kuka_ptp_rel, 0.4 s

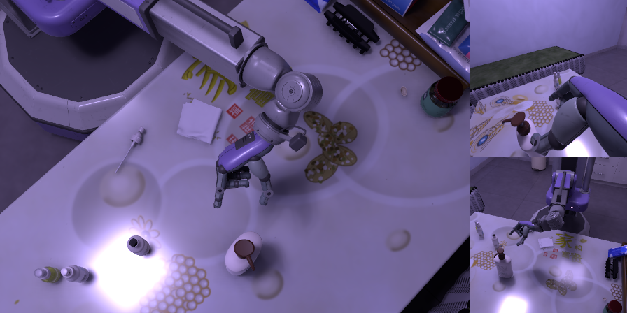R joints -7 101 191 -58 -98 143, 752 -110 256, 56 -47 -68, -65 -76 0, 43, tips 15 5 122, 15 90 122, 6 36 86, -9 32 78, -18 32 71. Torso joints 206. Camera 876 -251 1249, -19 19 -96, 70 71 0

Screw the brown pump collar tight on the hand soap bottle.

PTP_REL {A1 -0.09, A2 0.24, A3 0.1, A4 -0.04, A5 -0.21, A6 -0.16}
GRIP(42.9)
